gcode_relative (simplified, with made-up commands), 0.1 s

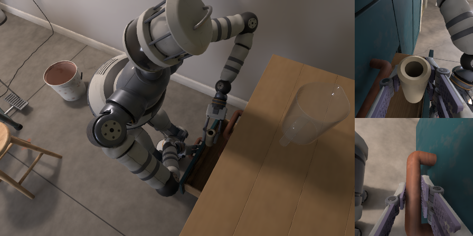R 202 77 54, 27 57 -78, 94 0 33, 23. L 290 55 304, 16 -82 -55, -98 -20 1, 37. Camera 438 -368 1220, -31 41 -86, 86 50 -6

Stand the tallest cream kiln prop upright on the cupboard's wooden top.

T1 G91 G1 X0.0 Y0.0 Z0.0 A0.0 B0.0 C0.0 S39.3
T2 G91 G1 X3.5 Y17.7 Z16.2 A0.4 B-0.2 C-0.7 S27.0
